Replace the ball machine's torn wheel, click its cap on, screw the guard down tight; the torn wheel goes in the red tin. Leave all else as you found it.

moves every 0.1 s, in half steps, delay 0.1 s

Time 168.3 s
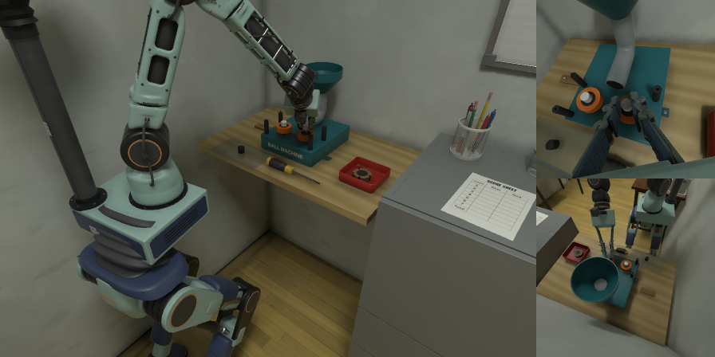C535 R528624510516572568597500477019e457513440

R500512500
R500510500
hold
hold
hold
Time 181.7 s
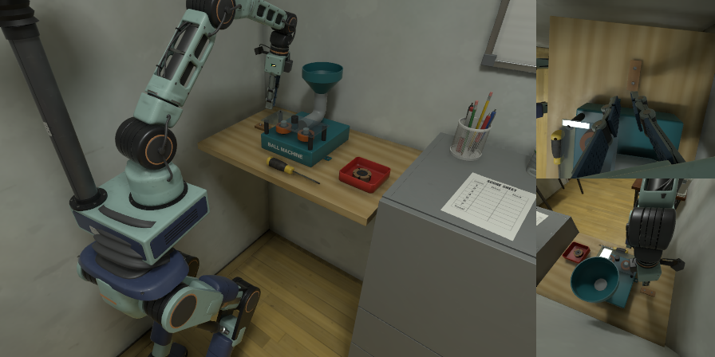C535 R499627556485599504528500596022e465533481

R490562522499478482497
R494544511500484488497
R499524504499492494500
hold
hold
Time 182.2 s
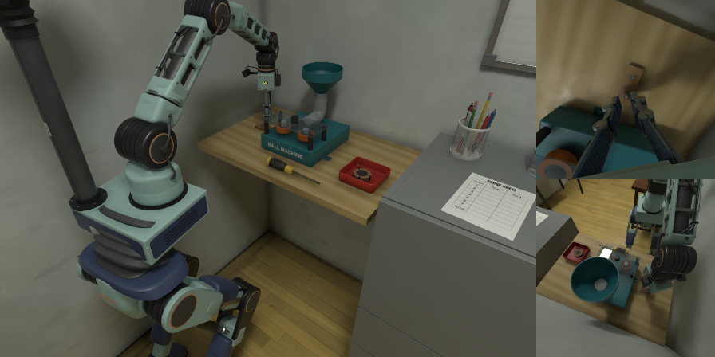C535 R496642562500600500509500600019e461538489

hold
hold
hold
R498516498500500500497
R498532498
R500534500
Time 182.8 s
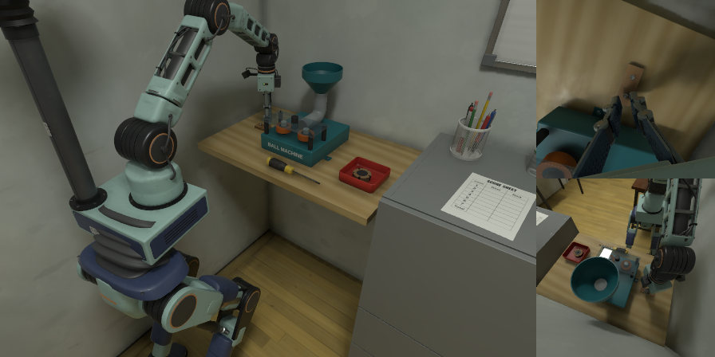C535 R496644562500600500510500600016e461538489

R500522500
R500512500
R500504500
hold
R500500500500500498491
